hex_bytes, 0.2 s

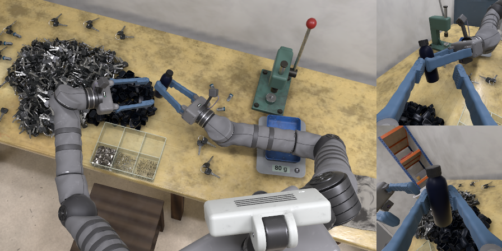R -44 1344 782, -77 -11 63, 53 43 73, 29. L -96 1312 732, 91 30 30, 24 23 -94, 56. Camera 2303, 3 90 43, 100 -3 0

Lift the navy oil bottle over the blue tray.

80384F7D17F07E56F9FF783D80084E7187C493C8C6
